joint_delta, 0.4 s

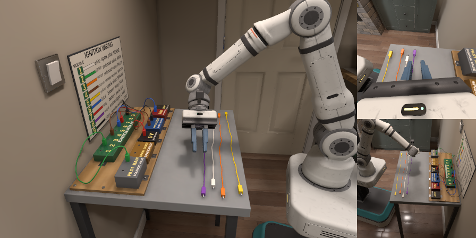R joints -7 18 114 52 73 44, 459 221 942, -26 72 -64, 91 40 8, 22. Torso joints 364. Base. Camera 279 785 1350, 36 -81 -46, -92 -39 -4

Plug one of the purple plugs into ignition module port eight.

R460529560592455486500 B500500500
